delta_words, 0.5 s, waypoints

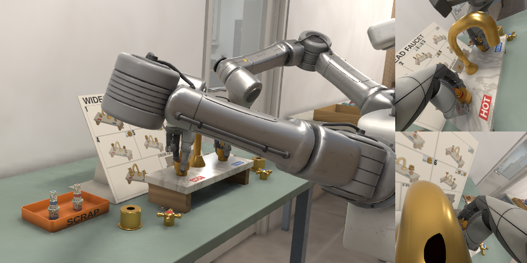R 94 324 1279, 0 100 0, -22 0 98, 35, tips 14 24 134, 26 75 136, 6 75 135, -11 43 64. L -24 324 1112, 0 100 0, 22 0 -98, 35, tips 14 -25 134, 26 -76 136, 7 -76 136, -11 -43 67. Base. Camera 428, 1 21 98, 100 -5 0

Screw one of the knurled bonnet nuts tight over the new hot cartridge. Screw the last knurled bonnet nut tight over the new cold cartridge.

R right 1 up 1 ccw 60 open 3t500500500i500500500m501502500r500500502 L right 1 ccw 61 open 3t500502500i499499499m500500498r500500503 B500500501
